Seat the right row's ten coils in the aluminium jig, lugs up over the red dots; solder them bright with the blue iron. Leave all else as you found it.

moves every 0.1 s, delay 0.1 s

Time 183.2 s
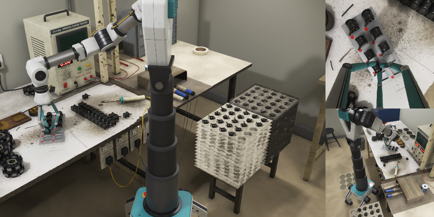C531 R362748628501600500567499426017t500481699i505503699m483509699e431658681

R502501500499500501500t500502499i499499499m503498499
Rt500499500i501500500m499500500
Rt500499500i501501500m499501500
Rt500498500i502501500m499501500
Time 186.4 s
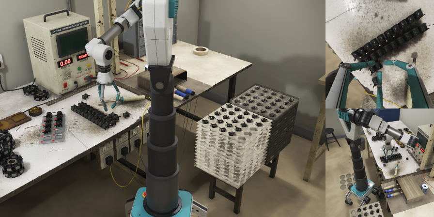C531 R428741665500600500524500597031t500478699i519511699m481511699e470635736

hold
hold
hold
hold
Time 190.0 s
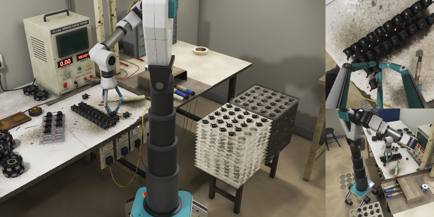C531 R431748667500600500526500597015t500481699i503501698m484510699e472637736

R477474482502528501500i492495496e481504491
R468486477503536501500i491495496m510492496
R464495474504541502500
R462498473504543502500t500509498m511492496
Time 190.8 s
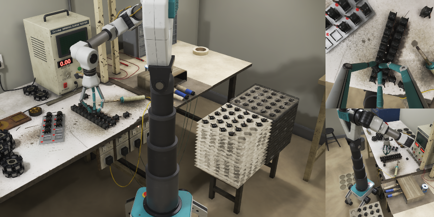C531 R411739654500600507586496550014t500481699i503501698m484510699e456647723

R463499473504544503500
R463499473504543503500m513490495
R462499473504543503500i490494495
R461499473504543503500
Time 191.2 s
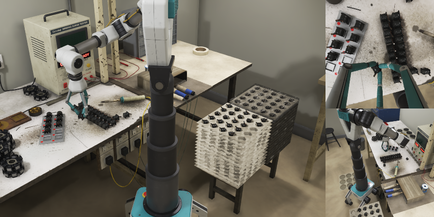C531 R398739645502599511600497501014t500481699i502501698m484510699e446654709

R462498473504543503500
R462499473504543503500
R464502475504541502500
R468506477503537502500
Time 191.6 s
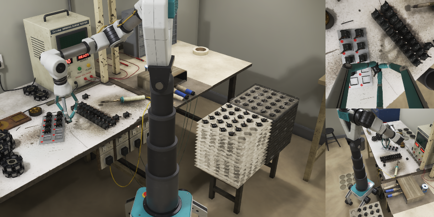C531 R385739636506599514587501451014t500481699i502501698m484510699e437658694

R477512484502527502500
R488516490502515502500
R496513497
R500507498
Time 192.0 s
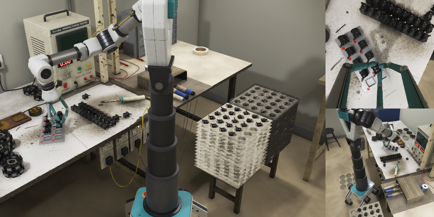C531 R376742631510598514565504424014t500481699i502501698m484510699e432660682

R500502500500500501500
R501500499
R501499499
R501499499
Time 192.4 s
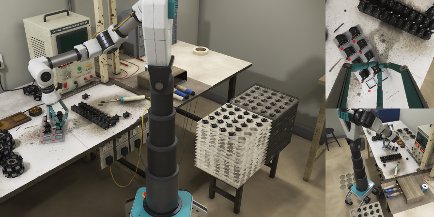C531 R375744630510598514564505423014t500481699i502501698m484510699e433660681

R501502499499499500500
R500506499498498500500
R500507498
R499505498498499500500
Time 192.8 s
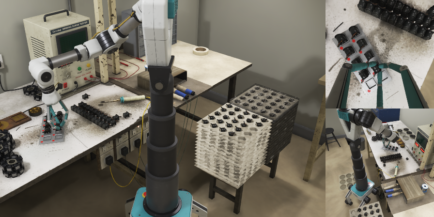C531 R375745630509599513565504424014t500481699i502501698m484510699e433661681

R500503498497499501500i491495496m513489494
R501502500495500503500
R503501502493500505500
R504501503491500506500
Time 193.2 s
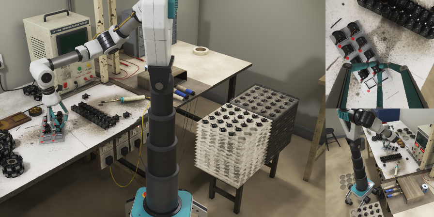C531 R375747630508599510565502424014t500481699i502501698m484509699e434661682

R504501503492500505500
R503501502494500504500
R501501500
R501501500498500502500
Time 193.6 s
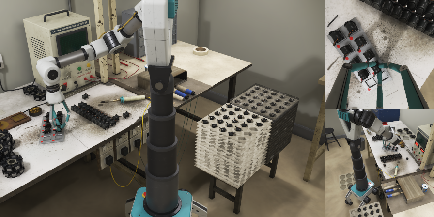C531 R375748631502600501565499424014t500481699i502501698m484509699e440663689

R501500500498500501500
R502500500498500501500t500508498i493496497m509492496
Rt500503499i498499499m503497499
R501501499t500499500i501500500m499500500
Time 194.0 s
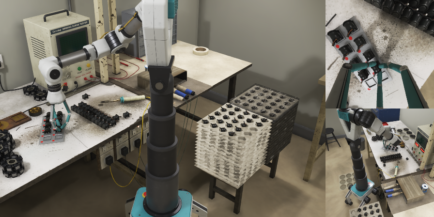C531 R375749631501600498565498424014t500481699i502501698m483510699e441664691

Rt500499500i501501500m499500500
Rt500498500i502501500m499501500
Rt500498500i502501500m499501500
Rt500494500i507504500m495503500
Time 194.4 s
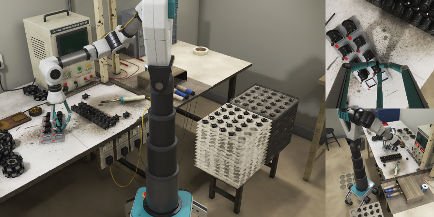C531 R376749631500600498565498424019t500479699i504502698m481511699e442664691

Rt500494500i513507501m495503500
Rt500497500i515509501m497501500
R501497499t500501500m501499500
R501487499
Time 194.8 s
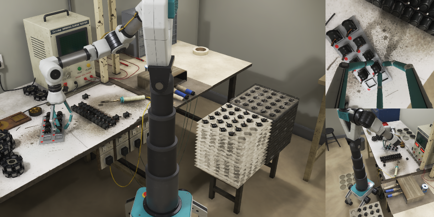C531 R376749631500600498565498424036t500473699i517510699m477514699e442664691

R503476500500497501500i499500500
R513473505500486501500i498499500m501499500
R525477512501473500500t500505499i493496498m507496498
R535486517501463500500t500503500i499499500m502499500
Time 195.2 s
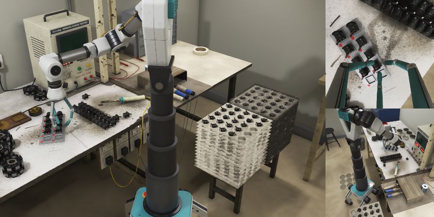C531 R376743631500600498569499427036t500474699i520512699m478512699e442662694

R540493520501458500500t500503499i496498499m504498499
R542498520500456500500t500499501i503501501m498501501
R543500520500455500500t500501500i498499500m502499500
R543500519500455499500t500500501i503502501m498501501
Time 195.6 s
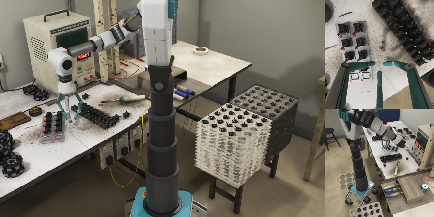C531 R389740638500600499594500466028t500478698i517510698m483510698e447658706

R543500520501454499500
R542499520501455500500
R542499520500455500500i501500500
R542499519500455500500
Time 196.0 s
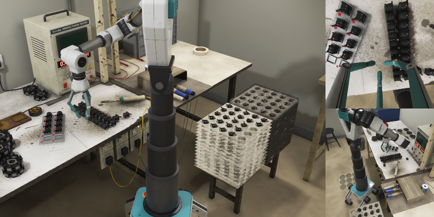C531 R403741645500600499598500519031t500478699i519511699m481511699e454653717

R542500520500455500500
R542500520500454500500
R542499520501455500500
R541499519501456500500
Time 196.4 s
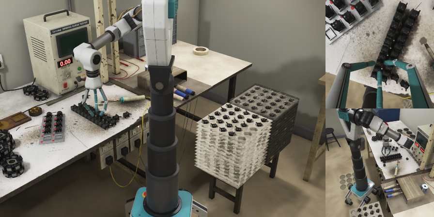C531 R418741652500600499575500567031t500478699i519511699m481511699e462647726

R539499517501459500500
R532499514500467499500
R523499510500476499500
R513499505500486499500
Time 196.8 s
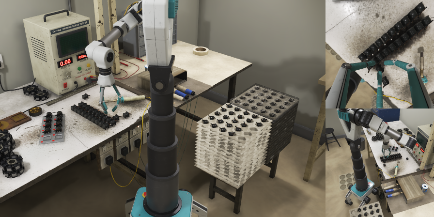C531 R431741658500600500534500594031t500478699i519511699m481511699e469640733

hold
R502499499500498500500
hold
hold
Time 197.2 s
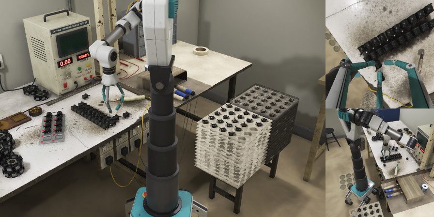C531 R434741660500600500523500597031t500478699i519511699m481511699e470638735

R504508500500501500500
R508517501500502500500
R508523501
R506522501500502500500
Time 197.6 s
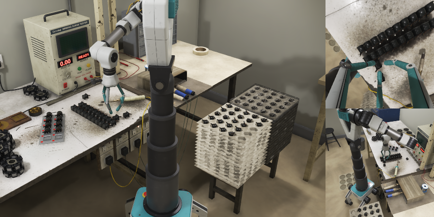C531 R435743660500600500523500597031t500478699i519511699m481511699e471639735

R503517501
R503511502t500503500i498499500m502499500
R502506503t500505500i496498500m504498500
Rt500505500i496498500
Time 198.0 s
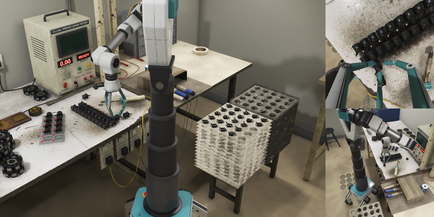C531 R436750661501600500525500597030t500479699i519511699m481511699e472642734

Rt500499500i496498500m499500500
R501500500i496498500
Ri496498500
Ri496498500
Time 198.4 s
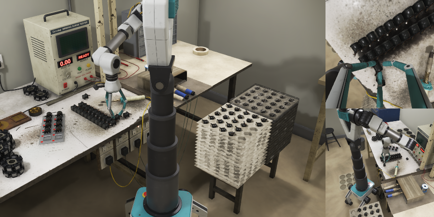C531 R436751662501600500525500597026t500479700i514508699m481511700e472641734

Ri496498500
Ri496498500
Ri496498500
Ri496497500
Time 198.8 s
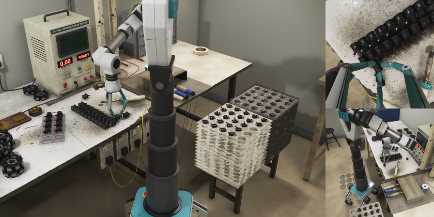C531 R437751662501600500525500597022t500479700i509505699m481511700e472641734

Ri496497500
Ri496497500
Rt500504499i497498499m505498499
Rt500507498i494497497m509495498
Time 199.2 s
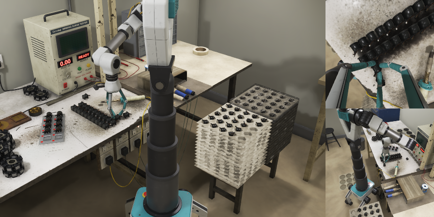C531 R437751662501600500525500597019t500479700i504502700m481511700e472641734

Ri496498497m507496498
Rt500506498i494497497m507495497
Rt500507498i493496497m508494497
R501497499i493496497m508493497
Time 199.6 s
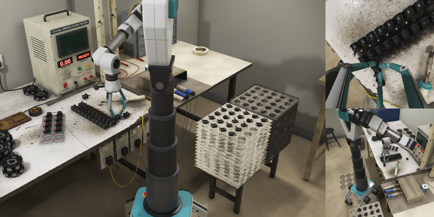C531 R437751662501600500525500597015t500481699i503502698m483511699e472641734

R501488499
R499477498501501501500t500507498m509493497
R492467493501508501500i493496497
R482465486502516501500
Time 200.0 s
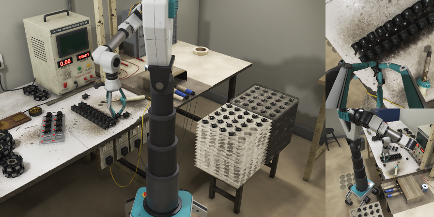C531 R437748662500600500525500597014t500481699i502501698m483510699e473640735

R469474478502528501500t500508498
R459486471503536501500i492496496m510492496e467519476
R454495468504541502500
R451498466504543502500i492495496m511492496
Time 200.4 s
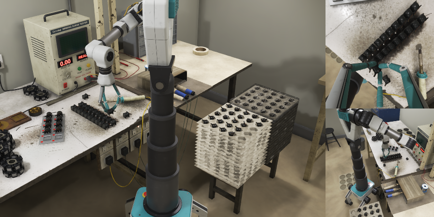C531 R428739656499600502550498586014t500481699i502501698m483510699e466643731

R452499466504543503500t500509498
R452499466504544503500m511491496
R452499467504544503500t500509497
R451499467504544503500i491495496m512491495
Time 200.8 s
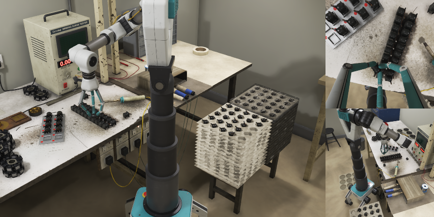C531 R411739645500600507586497551014t500482699i502501698m483510699e453652717

R451499467504544502500
R451499467504543503500t500509497
R451498467504543503500
R452498467504543503500
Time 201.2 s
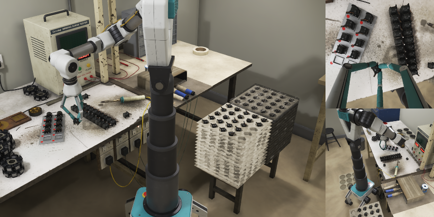C531 R394739635503599511600497501014t500482699i502501698m484510699e442659699

R451498467504544503500
R452499467504543503500e468490446
R454502469504541503500e469486447
R457506472503537503500
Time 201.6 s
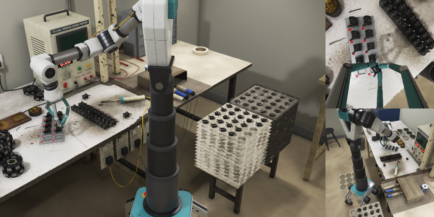C531 R377739624507599514587500451014t500482698i502501698m484510699e431660680

R471513480502526502500
R484517489501515502500
R495513496
hold
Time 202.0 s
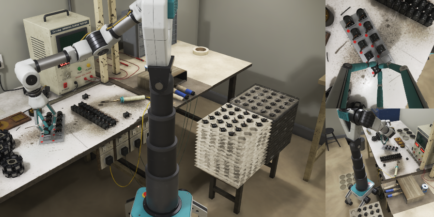C531 R365742616511598514565504424014t500482698i502501698m484510699e424656665

hold
hold
Rm512490495
R501500499
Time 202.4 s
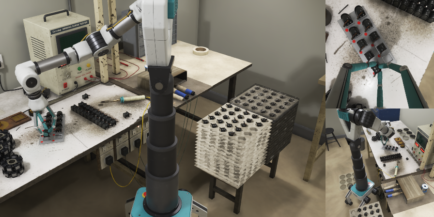C531 R365744616510599514564504423014t500482698i502501698m484510699e424656664

R501503499
R501506499i492496497
R500507498499500500500
R499505497
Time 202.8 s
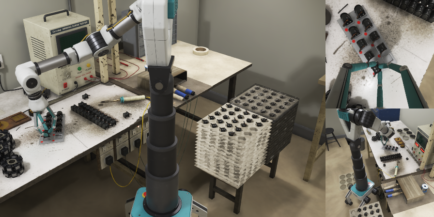C531 R365745616510599514564504423014t500482698i502501698m484510699e424657664

R500503498497500502500
R502502499495500504500
R504502502492500505500
R504501504491500506500
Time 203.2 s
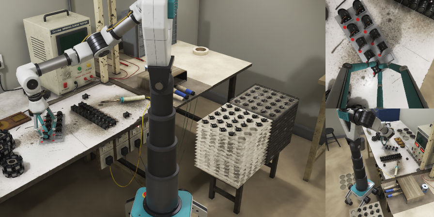C531 R364747615508599511564503423014t500482698i502501698m484510699e426658665

R503501503492500505500
R502501501494500504500
R501501500
R502501500498500502500
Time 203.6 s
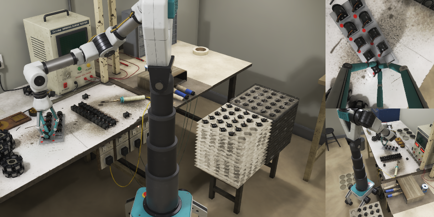C531 R365748616502600501564500423014t500482698i502501698m484510699e430661673

R502500500
R502500500498500501500t500507498i494497497m509492496
R501500500t500502499i498499499m503497499
R501501500t500499500i501500500m499500500
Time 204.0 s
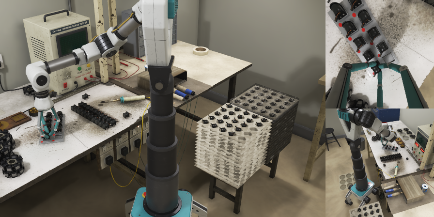C531 R365749616500600499564499423014t500481699i502501698m484510699e432662675

Rt500499500i501501500m499501500
Rt500499500i502501500m499501500
Rt500498500i502501500m498501500
Rt500494500i507504500m495502500
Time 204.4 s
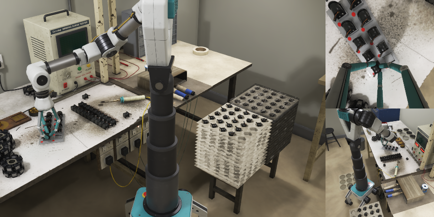C531 R365749616500600498564498423018t500479699i503502698m482512699e432662675

Rt500493500i513507501m495502500
Rt500496500i515509501m497501500
R501497499t500501501i511506501m500499500
R501487499m501499500
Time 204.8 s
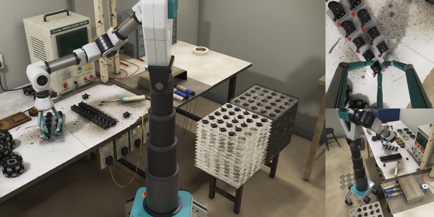C531 R365749617500600498564498423036t500473699i516509699m477514699e432662675

R504476501500497501500t500501500i499500500m502499500
R517472509500487501500t500501500i499500500m501500500
R534477520501476500500t500505499i493496499m506497499
R550487529501466500500t500502500i499499500m501499500
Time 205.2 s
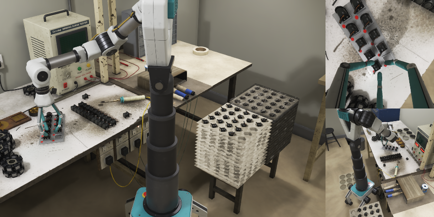C531 R366743617499600498567499426036t500475699i520512699m478513699e432661679

R557494533501461500500t500502500i498498500m502499500
R560498534500458499500t500500501i503501501m499500501
R560500534500458499500
R560500534500458499500
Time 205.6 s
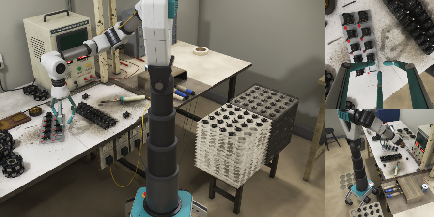C531 R384740628499600499592500460030t500478699i518510699m481511699e441660697

R560500534501458499500
R560499534501458499500
R560500534501458499500
R559500534500458499500
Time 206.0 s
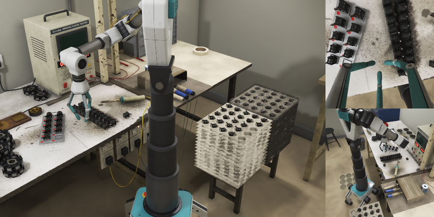C531 R404740640500600500600500510032t500478700i519511700m480511700e453655714

R560500534500458499500
R559499535500457500500
R559499534500458500500
R557499533500459500500
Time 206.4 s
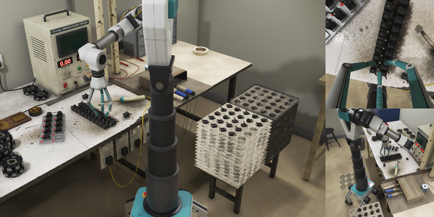C531 R425741652500600500583500556032t500478700i519511700m480511700e465646728

R554499530500462499500
R544499525501469499500
R533499518501477499500
R519499509500487500500
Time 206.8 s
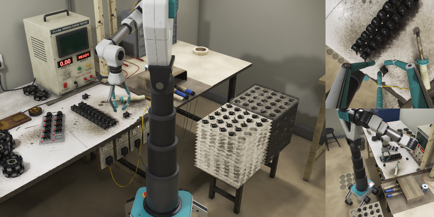C531 R443741663500600500549500587032t500478700i519511700m480511700e478636738

R509499503500494500500
hold
hold
R500499499
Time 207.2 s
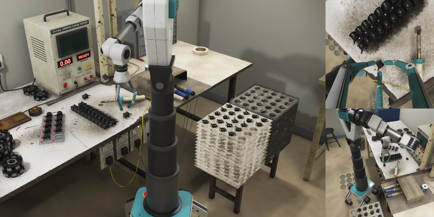C531 R448741666500600500539500592032t500478700i519511700m480511700e481633740

R500501499
R502508502
R504517505
R504522505500501500500
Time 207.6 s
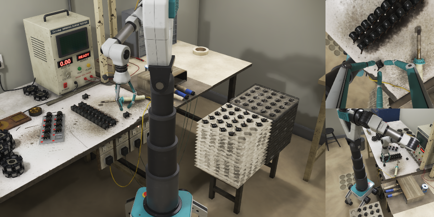C531 R448741666500600500539500592032t500478700i519511700m480511700e481634740

R504522504
R503516502
R503510503t500504500i497499500m503499500
R502505503t500506500i495497500m505498500
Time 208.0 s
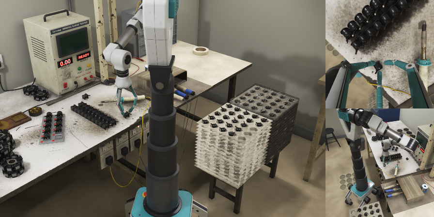C531 R449749668500600500540500592032t500478700i519511700m480511700e482636739

R502503502t500506500i495497500m505498500
Rt500500499i495497500m500499500
Ri495497499
Ri495497499
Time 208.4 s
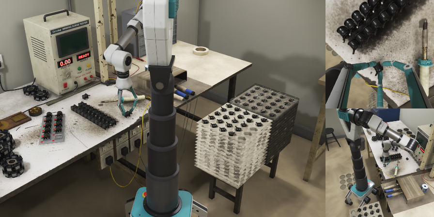C531 R449750669500600500540500592024t500481700i514507700m483512700e483636739

Ri495498500
Ri496498500
Ri496498500
Ri499500500m502498499
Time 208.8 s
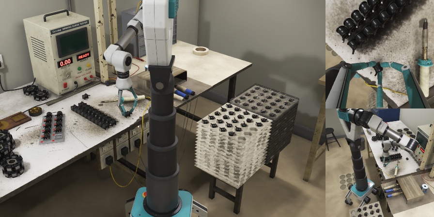C531 R450751669500600500540500592021t500480699i508505700m482511700e483636739

Rt500505499i495497498m508495498
Rt500508498i491495496m512493496
hold
Rm510494497
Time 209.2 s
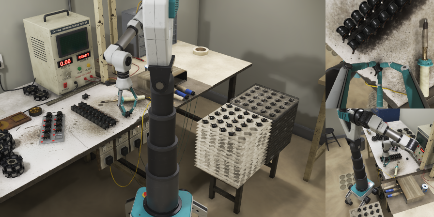C531 R450751669500600500540500592018t500481699i506503699m483510700e483636739

Rm509494497
hold
Rm509493497
hold
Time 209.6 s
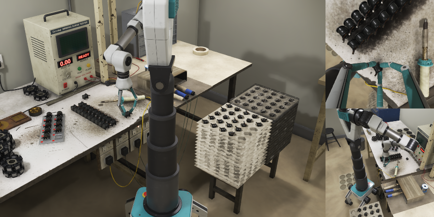C531 R450751669500600500540500592017t500481699i506503699m483510700e483636739

R501497499
R501487499
R499475498500501500500
R490466491501509501500
